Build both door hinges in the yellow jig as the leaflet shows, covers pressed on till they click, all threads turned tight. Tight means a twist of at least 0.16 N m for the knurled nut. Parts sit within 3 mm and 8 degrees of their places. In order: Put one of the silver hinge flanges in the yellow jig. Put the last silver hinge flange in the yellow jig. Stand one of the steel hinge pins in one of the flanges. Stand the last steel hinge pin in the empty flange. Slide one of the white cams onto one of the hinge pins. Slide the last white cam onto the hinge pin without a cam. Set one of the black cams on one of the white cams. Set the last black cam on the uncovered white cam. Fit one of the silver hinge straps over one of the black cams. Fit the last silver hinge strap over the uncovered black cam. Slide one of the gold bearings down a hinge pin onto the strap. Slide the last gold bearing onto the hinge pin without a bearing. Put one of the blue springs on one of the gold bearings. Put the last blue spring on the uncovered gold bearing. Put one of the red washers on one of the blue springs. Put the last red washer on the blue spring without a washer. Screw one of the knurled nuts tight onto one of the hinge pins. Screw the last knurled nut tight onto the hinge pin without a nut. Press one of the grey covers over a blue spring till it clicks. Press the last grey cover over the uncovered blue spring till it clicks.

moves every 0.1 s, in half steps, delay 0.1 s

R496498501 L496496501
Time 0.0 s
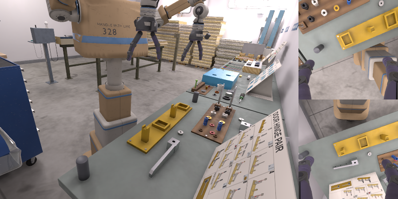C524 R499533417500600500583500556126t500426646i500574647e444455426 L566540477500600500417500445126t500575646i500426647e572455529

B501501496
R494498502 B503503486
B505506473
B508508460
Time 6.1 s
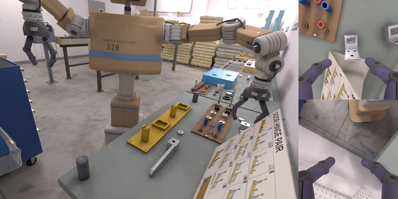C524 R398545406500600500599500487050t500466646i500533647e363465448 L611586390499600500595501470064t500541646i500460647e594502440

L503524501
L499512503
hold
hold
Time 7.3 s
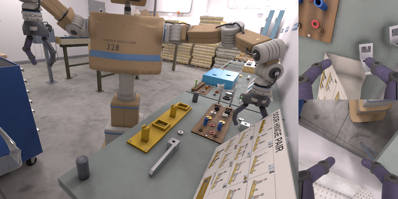C524 R398544406500600500599500487050t500466646i500533647e363465448 L613591390500600500595500470064t500541646i500460647e594505439

L516500503486498502500
L535502504473494507500
L550506505459492511500
L556506503452492513500
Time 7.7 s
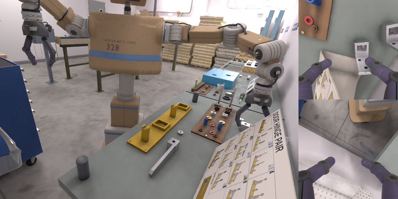C524 R398544406500600500599500487050t500466646i500533647e363465448 L618592389497599487596500473064t500541646i500460647e600505445

L549504501463494510500
L534500500482496504500
L516498499
hold
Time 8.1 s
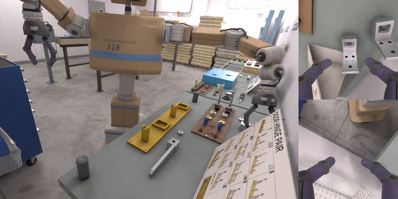C524 R398544406500600500599500487050t500466646i500533647e363465448 L627593389492594467597500476064t500541646i500460647e608510459

hold
hold
L497506499
L494516494
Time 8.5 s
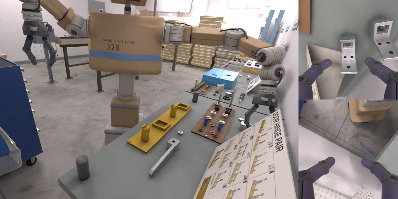C524 R398544406500600500599500487050t500466646i500533647e363465448 L627593389492594467597500476064t500541646i500460647e608510459

L493526490498500501500
L494532489
L494538489
L494542487500502500500
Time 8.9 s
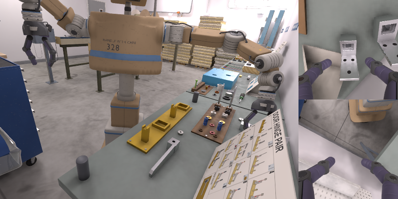C524 R398544406500600500599500487050t500466646i500533647e363465448 L626601386492594466597500476064t500541646i500460647e606514455

L493544485
L493542485
L494538487
L494530489
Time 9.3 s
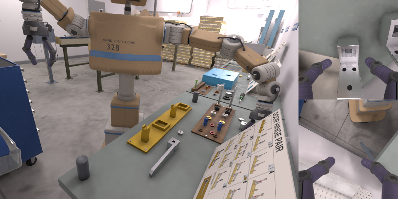C524 R398544406500600500599500487050t500466646i500533647e363465448 L626610383491594467597501475064t500541646i500460647e603518450

L495524491
L496520493
L497512497
L496508499
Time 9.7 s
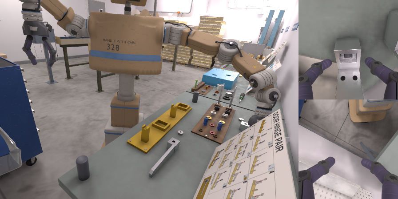C524 R398544406500600500599500487050t500466646i500533647e363465448 L625616380491594467597501475064t500541646i500460647e599524446

hold
hold
hold
Lt500495500i500505500
hold
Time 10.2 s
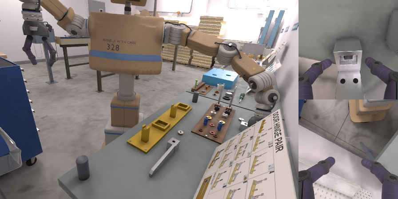C524 R398544406500600500599500487050t500466646i500533647e363465448 L625617380491594467597500475064t500541646i500460647e598525445

Lt500495500i500505500
Lt500495500i500505500
Lt500495500i500505500
Lt500495500i500505500
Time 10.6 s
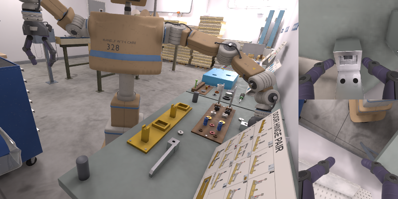C524 R398544406500600500599500487050t500466646i500533647e363465448 L625617380491594466597500475052t500534646i500466647e598525445

Lt500495500i500505500
Lt500495500i500505500
Lt500494500i500506500
Lt500500499i500506500
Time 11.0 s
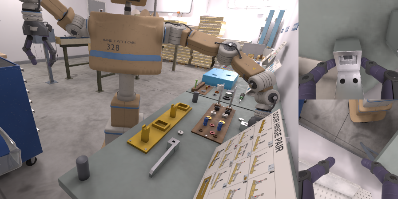C524 R398544406500600500599500487050t500466646i500533647e363465448 L625617380491594466597500476041t500529647i500471647e598525445

Lt500494498i500508498
Lt500484495i500521493
Lt500475491i500532486
Lt500474491i500534485
L497494503t500474490i500535485
L497482503
L497466503
L497448503t500475491
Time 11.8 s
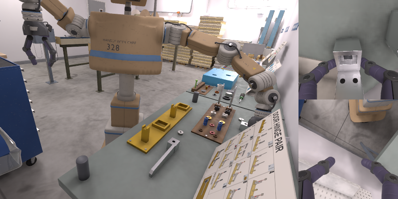C524 R398544406500600500599500487050t500466646i500533647e363465448 L625616380491594467597500476038t500527646i500473646e598525445

L493438504
L481438514500498500500
L466446525501494502500
L446452540503486501500e535462558
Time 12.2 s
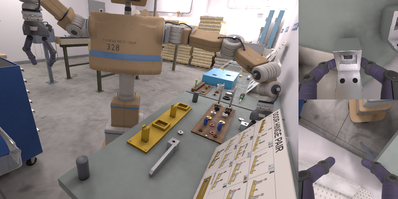C524 R398544406500600500599500487050t500466646i500533647e363465448 L624606381492594467597500476038t500527646i500473646e603517450

L428456550507476502500
L410458560509464503500
L397460564511454503500
L388464565511446503500
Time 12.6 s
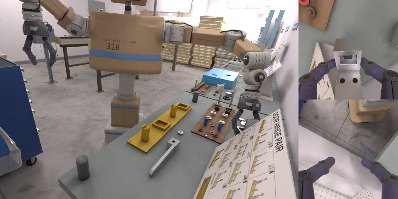C524 R398544406500600500599500487050t500466646i500533647e363465448 L610599391497595469600501493038t500527646i500473647e610511463

L390470558511444501500
L388478550511444501500
Re506500498 L387488542508446499500e464480421
L384498533508450498500e444468396
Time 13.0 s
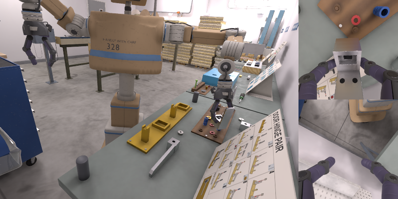C524 R398544406500600500599500487050t500466646i500533647e363465448 L588593403508597476595500532038t500527646i500473647e609510462

L384502524505454496500e423462382
L380504517503460497500e400458378
L382504506503468497500e389466388
L395500493502482499500e397480415
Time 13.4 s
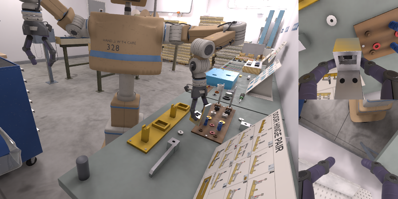C524 R398544406500600500599500487050t500466646i500533647e363465448 L561595408517597484577497564038t500527646i500473647e588501434

L404492480e405480438
L418484467e415472456
L429478455e425478467
L441482452e435494474
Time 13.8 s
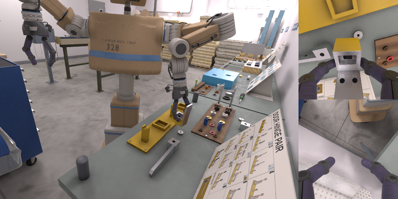C524 R398544406500600500599500487050t500466646i500533647e363465448 L544595404519597485574496567038t500527646i500473647e573497425

L449492458e447504479
L469506474e462512485
L486514488e478516490
L497510499e492510496
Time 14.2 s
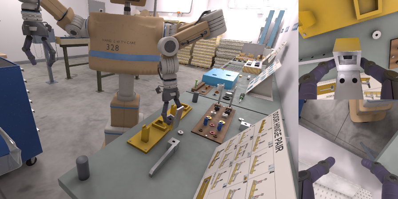C524 R397544406500600500599500487050t500466646i500533647e363465449 L534595395518597486574496567038t500527646i500473647e562498420

hold
hold
hold
hold
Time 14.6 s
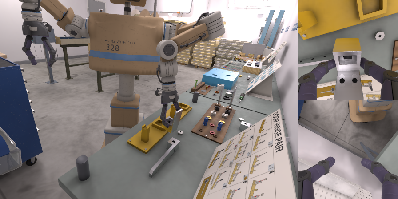C524 R398544406500600500599500487050t500466646i500533647e363465449 L533597394518597485574496567038t500527646i500473647e562499420

hold
L503494501
hold
hold
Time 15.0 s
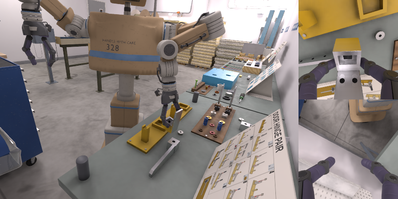C524 R398544406500600500599500487050t500466646i500533647e363465449 L534597394518597485574496567038t500527646i500473647e562499420

hold
B498502498
B492509494
R502496506 B484519489
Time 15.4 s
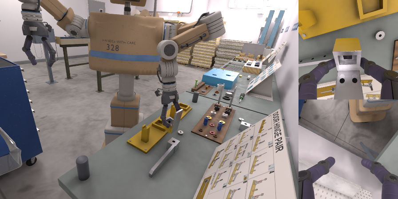C524 R397545407500600500599500487050t500466646i500533647e363465449 L534597394518597485574496567038t500527646i500473647e562499420

B477528484
B470535480
B465540478
B463544476
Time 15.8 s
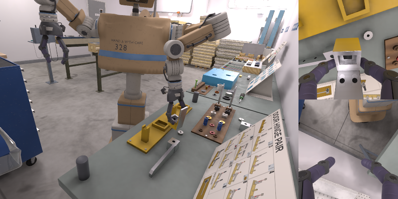C524 R406544421500600500598500482050t500466646i500533647e372465463 L542597402517597484577497563038t500527646i500473647e570499425

B464544476
B467539478
L500494500 B472533481
B477526485
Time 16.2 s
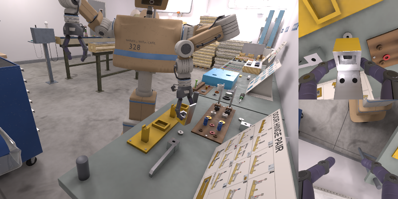C524 R420544440500600500597500476050t500466646i500533647e388465484 L553597411516597483581497558038t500527646i500473647e582499433

B486516491
hold
hold
hold
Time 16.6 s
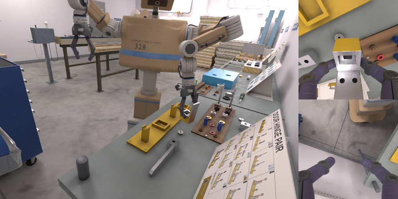C524 R424544446500600500596500473050t500466646i500533647e395465492 L557597414516597483583496556038t500527646i500473647e588499436

hold
hold
L487496511500496500500
R501498502 L466502513499490498500
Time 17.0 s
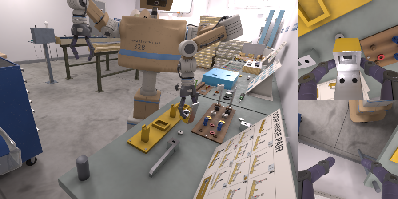C524 R424544446500600500596500473050t500466646i500533647e395465493 L557597414516597483582497556038t500527646i500473647e588499436

L445508518499482498500
L431510522499474496500
L421512527498468494500e394510502
L419512528498466494500e388512510
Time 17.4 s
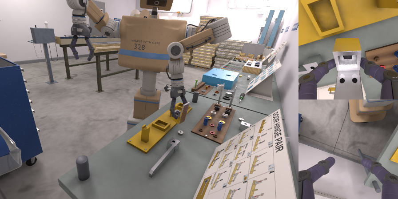C524 R423545445500600500596500473050t500466646i500533647e395465492 L542601419521597486571494570037t500527646i500473647e570503435

L426510526499470496500e402516516
L438510522499478496500e414512521
L457508516497488499500e437504520
L470500512498496501500
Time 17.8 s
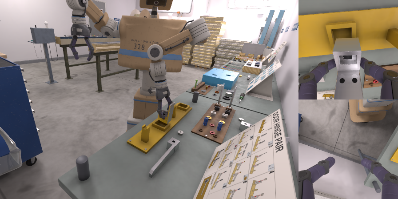C524 R423545446500600500596500473050t500466646i500533647e395465492 L530604423527596490558493581038t500527646i500473647e555505438

L488496508i500536483
hold
hold
L501494502
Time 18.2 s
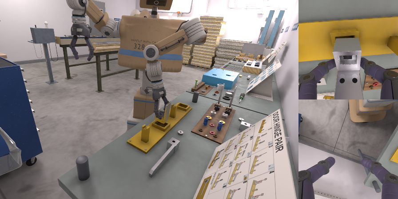C524 R423544446500600500596500473050t500466646i500533647e395465492 L527604424526596489557493582037t500527646i500473647e550505439

hold
L501496502
L503500501498500501500
L504502501496500501500
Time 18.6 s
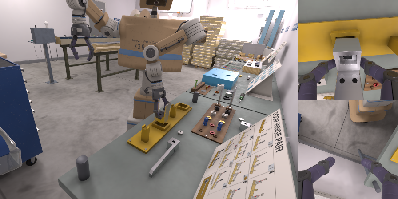C524 R423545446500600500596500473050t500466646i500533647e395465492 L527605423526596489558493581037t500527646i500473647e550506439

L504504501494502500500
L504506501
L503506501
L503504501
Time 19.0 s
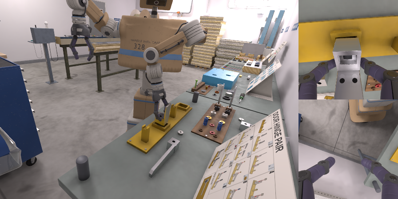C524 R423544446500600500596500473050t500466646i500533647e395465492 L527607423526596486558496581037t500527646i500473647e550507439

L501500502
L501498502
L502494499
L503494495
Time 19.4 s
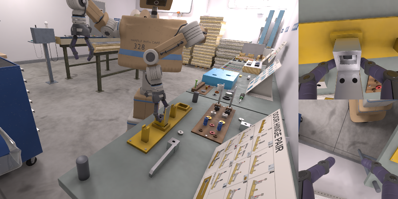C524 R423545446500600500596500473050t500466646i500533647e395465492 L527609423526596486558496581037t500527646i500473647e550509439

L503494497498500501500
L503496501496500499500
L501498504491500499500
L500500506491500499500
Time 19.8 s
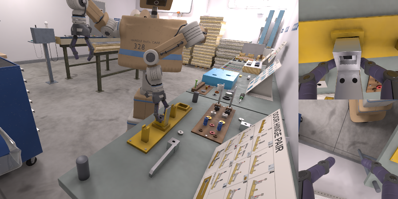C524 R423544446500600500596500473050t500466646i500533647e395465492 L527609422527595485558497581037t500527646i500473647e550509439

L500500506491500499500
L502502506491500499500
L501504504492500501500
L501504504494500500500
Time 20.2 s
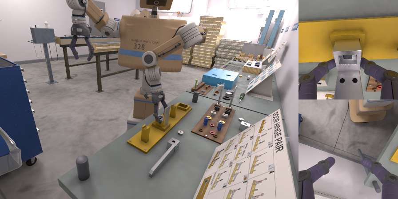C524 R423545446500600500596500473050t500466646i500533647e395465492 L527611423528594479558501581037t500527646i500473647e548510440

L501500504
L501498504
L503500501
L503502501
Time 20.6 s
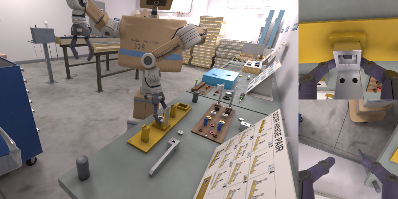C524 R423545446500600500596500473050t500466646i500533647e395465492 L527612423528593477558503581037t500527646i500473647e547512440

L501500502
hold
hold
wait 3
L503494503
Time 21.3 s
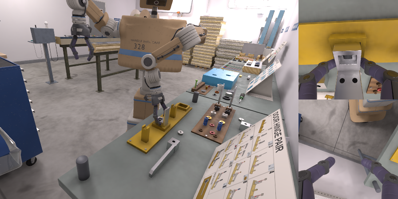C524 R423544446500600500596500473050t500466646i500533647e395465492 L527613423528593477558503581037t500527646i500473647e547513441

hold
hold
hold
L503496503t500487497i500519494
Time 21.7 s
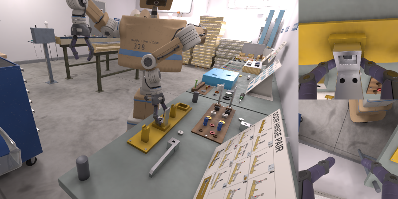C524 R423545446500600500596500473050t500466646i500533647e395465492 L527613423528593477558503581037t500527646i500473647e547513440

Lt500501500i500501500
L503496501t500502500i500498500
Lt500504500i500496500
Lt500510500i500490500
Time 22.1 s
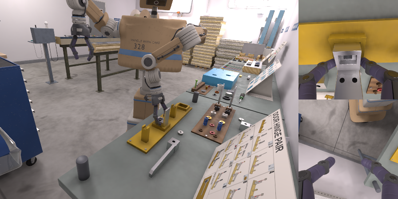C524 R423544446500600500596500473050t500466646i500533647e395465492 L527613423528593477558503581042t500530646i500471647e547513440

Lt500513500i500488500
Lt500509500i500491500
hold
hold
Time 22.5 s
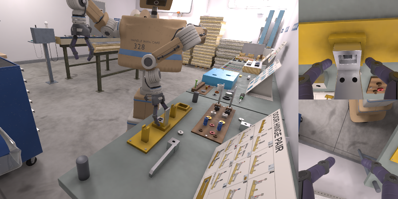C524 R423545446500600500596500473050t500466646i500533647e395465492 L527613423528593477558503581064t500541646i500460647e547513440

hold
L503488503
L503474503
L503454501
L503438501
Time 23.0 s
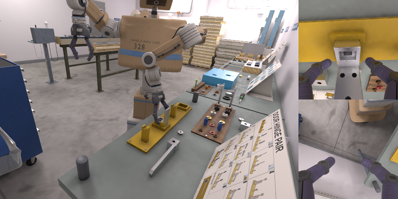C524 R423545446500600500596500473050t500466646i500533647e395465492 L527610423528593477558503581065t500541646i500460647e548511440

L503422503e508436504
L503404501e507416510
L506398500e513412515
L513402496502502499500e516408522
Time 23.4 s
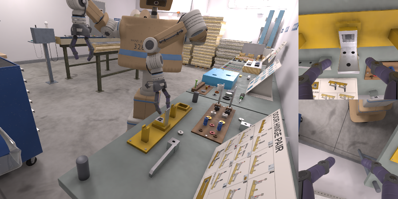C524 R423544446500600500596500473050t500466646i500533647e395465492 L527593423527593476558504581065t500541646i500460647e550498441

L526414490502506499500e527422519
L538430482502508499500e543442509
L552446473504512501500e559458502
L570458463504516501500
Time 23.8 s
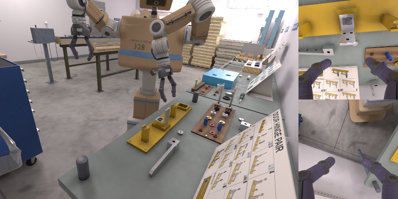C524 R423544446500600500596500473050t500466646i500533647e395465492 L533576420526594476562503578065t500541646i500460647e556481444

L583472457504520501500
L596486451503522501500
L606498445503526501500
L615506445502530499500
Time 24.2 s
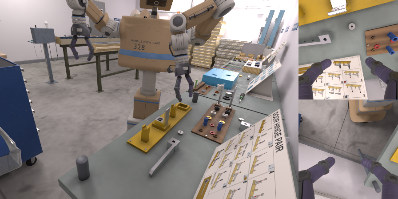C524 R423544446500600500596500473050t500466646i500533647e395465492 L550572410521595475573502568065t500541646i500460647e575476443

L620510447502534499500e621532504
L625512450503536501500e630546511
L629512457501538502500e629554524
L630510465500538500500e621558537
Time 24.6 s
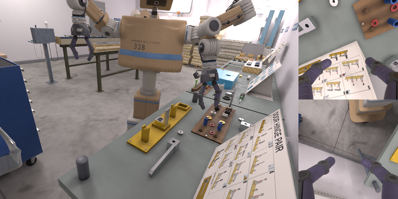C524 R423544446500600500596500473050t500466646i500533647e395465492 L579575397512595473589501545065t500541646i500460647e608484446

L631510475497538499500e609560547
L632510481497536499500e595554554
L633510489497536499500e581550556
L632510498497536499500
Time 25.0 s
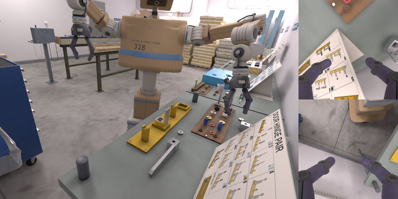C524 R424544446500600500596500473050t500466646i500533647e395465492 L603577392506595470597502523065t500541646i500460647e625493455

L632510506495534497500
L631512511495532497500
L626514513495526497500
L621518512497524497500e517528520
